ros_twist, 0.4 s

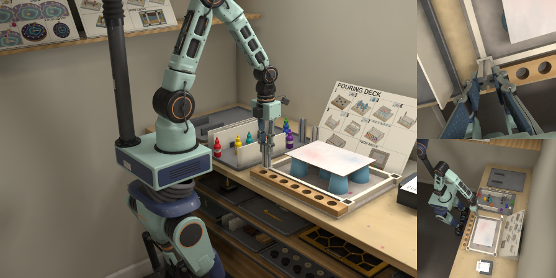R 381 -63 971, 1 -2 -100, 2 -100 2, 23. Base. Camera -726 -1227 1647, 55 75 -37, 80 -60 -4

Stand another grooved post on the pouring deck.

twist: {linear: {x: 0.001, y: 0.000, z: 0.003}, angular: {x: 0.00, y: 0.00, z: 0.00}}
gripper: {position: 0.036}
cmd_vel: {linear: {x: 0.000, y: 0.000}, angular: {z: 0.000}}
